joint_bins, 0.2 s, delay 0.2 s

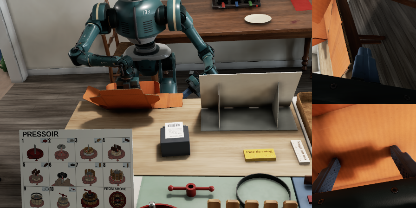R joints 70 15 -82 89 66 -90 70, 467 -14 15, 9 0 -100, -2 100 0, 89. L joints -15 28 14 108 87 -71 20, 388 247 -23, 44 -77 -47, -22 41 -88, 0. Torso joints 323. Base. Camera 2120 410 1021, -84 -15 -52, -11 99 -9

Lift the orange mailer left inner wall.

128 128 128 128 128 128 128 208 140 141 127 148 124 117 160 0 128 128 128 128
